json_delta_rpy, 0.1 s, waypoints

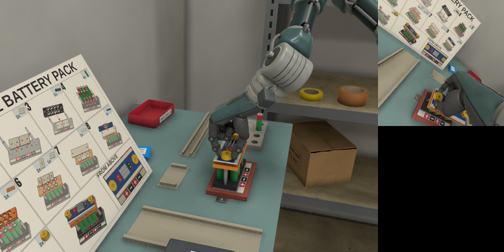R 451 -40 104, 0 -1 -100, 100 -2 0, 8, tips 16 30 124, 15 62 125, 7 44 71, -10 40 62, -21 39 56. Base. Camera 289 666 517, 30 -85 -44, -94 -33 0

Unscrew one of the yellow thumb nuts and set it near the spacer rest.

{"arm": {"position": {"x": -0.6, "y": -0.3, "z": -0.3}, "rotation": {"roll": 0.3, "pitch": 0.3, "yaw": 34.8}, "grip": 0.00, "thumb": {"thumb_x": -0.3, "thumb_y": 15.4, "thumb_z": -4.7}, "index": {"index_x": 2.0, "index_y": -14.1, "index_z": -4.9}, "middle": {"middle_x": 0.0, "middle_y": -0.1, "middle_z": -2.2}, "ring": {"ring_x": 0.0, "ring_y": 0.0, "ring_z": -3.0}, "little": {"little_x": 0.0, "little_y": 0.0, "little_z": -2.0}}, "base": {"forward": -0.1, "left": -0.9, "turn_left": 0.0}}
